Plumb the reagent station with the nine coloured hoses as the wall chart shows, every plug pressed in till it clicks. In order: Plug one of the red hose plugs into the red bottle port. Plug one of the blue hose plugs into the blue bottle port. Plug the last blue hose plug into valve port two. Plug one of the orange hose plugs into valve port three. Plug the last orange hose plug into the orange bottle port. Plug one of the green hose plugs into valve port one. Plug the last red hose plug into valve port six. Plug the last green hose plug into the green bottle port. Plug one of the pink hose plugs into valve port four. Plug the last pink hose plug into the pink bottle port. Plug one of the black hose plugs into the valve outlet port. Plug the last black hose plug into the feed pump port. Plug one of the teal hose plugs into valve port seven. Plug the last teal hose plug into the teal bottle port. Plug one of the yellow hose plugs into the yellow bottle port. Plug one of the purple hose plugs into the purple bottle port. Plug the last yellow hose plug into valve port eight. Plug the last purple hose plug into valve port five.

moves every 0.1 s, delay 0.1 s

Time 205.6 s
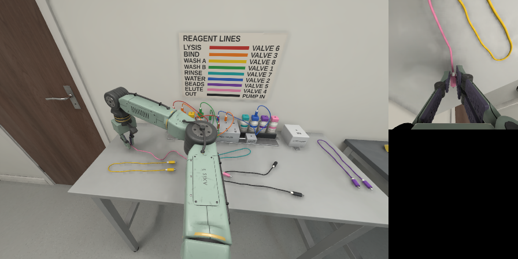C536 R422614389489599509434500425013e505570337 E506536

R500487500
R500495500
hold
R500499500
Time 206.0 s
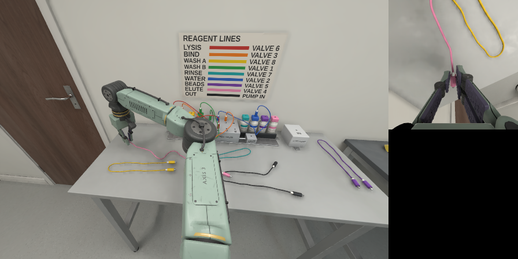C536 R422609389489599509434500425013e504567337 E506536

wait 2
R500498500
R501494500501498500500
R502482500502493499500e500488498
R504469501504486498500e500479496
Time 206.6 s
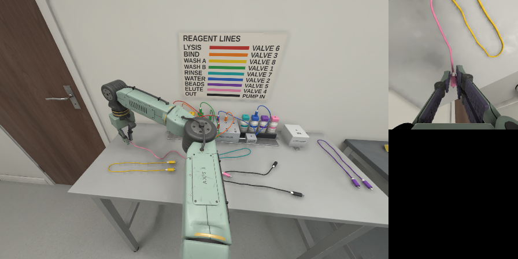C536 R423608389489599509435500424013e504567337 E506536

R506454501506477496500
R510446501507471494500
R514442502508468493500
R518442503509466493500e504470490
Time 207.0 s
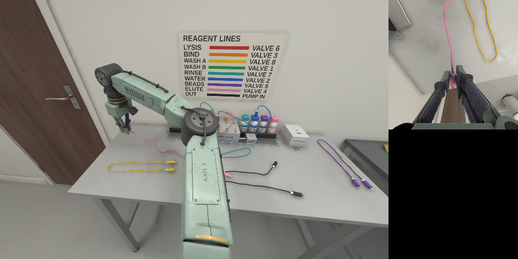C536 R425591389491599514460509409013e504557335 E506536

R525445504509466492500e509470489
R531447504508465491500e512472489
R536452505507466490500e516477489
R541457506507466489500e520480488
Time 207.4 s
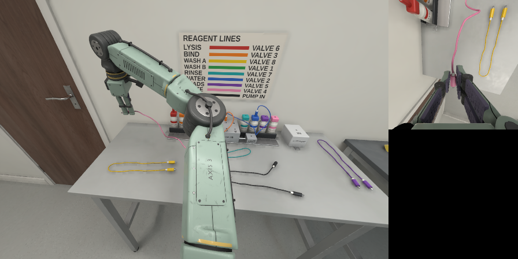C536 R435568390494597522510522403013e507545330 E506536

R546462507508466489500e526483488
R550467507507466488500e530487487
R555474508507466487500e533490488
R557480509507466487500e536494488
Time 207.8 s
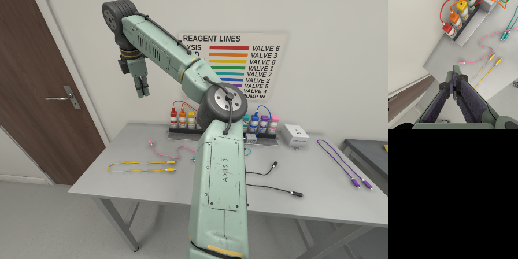C536 R454551392496596529557526422000e517538325 E506536

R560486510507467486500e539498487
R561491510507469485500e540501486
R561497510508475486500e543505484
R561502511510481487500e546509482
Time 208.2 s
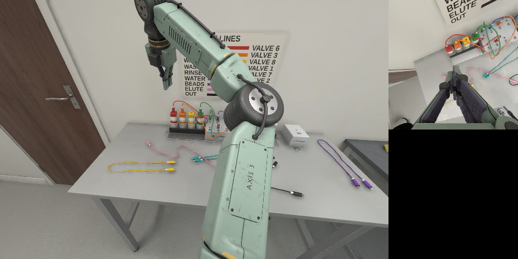C536 R478545396500593537590517459000e533536320 E506536

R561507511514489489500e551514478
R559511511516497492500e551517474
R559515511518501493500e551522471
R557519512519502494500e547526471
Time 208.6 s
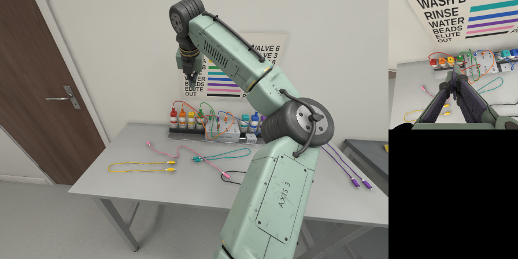C536 R504547400506584554597507478000e553542310 E506536

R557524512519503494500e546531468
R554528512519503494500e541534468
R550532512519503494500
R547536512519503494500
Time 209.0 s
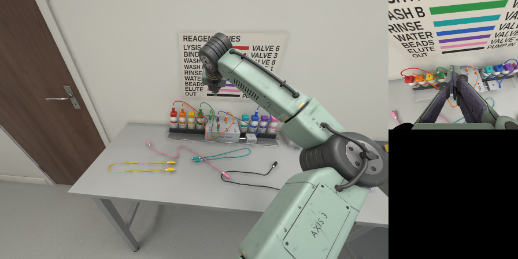C536 R527557404516565574597504476000e572554297 E506536

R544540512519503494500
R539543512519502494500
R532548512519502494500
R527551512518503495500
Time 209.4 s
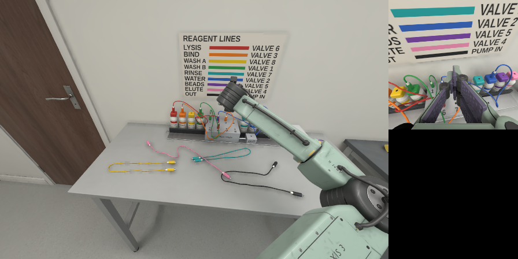C536 R545573409524541588596502473000e583573286 E506536

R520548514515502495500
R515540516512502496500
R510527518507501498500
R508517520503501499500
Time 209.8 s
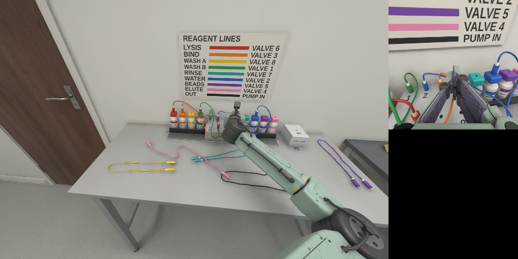C536 R554592415528520594596501471000e584596281 E506536

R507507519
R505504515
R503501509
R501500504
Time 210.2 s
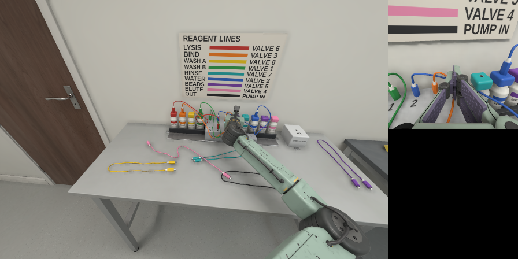C536 R557596422529517594596501470000e581600285 E506536

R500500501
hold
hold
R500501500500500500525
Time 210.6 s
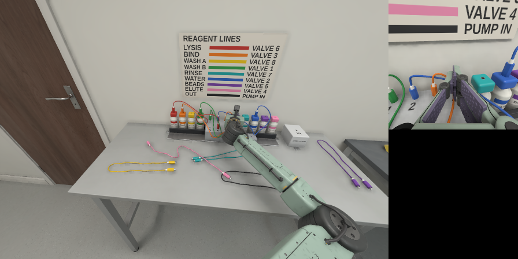C536 R558596423529517594595501470000e581600286 E506536

hold
hold
R499500498
R498500492
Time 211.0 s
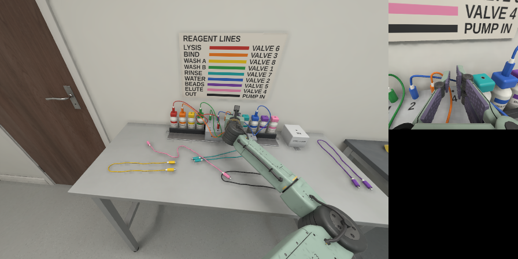C536 R558597423529517594595501470018e581600286 E506536

R496499485
R494498479
R492497474
R491496468497500501500
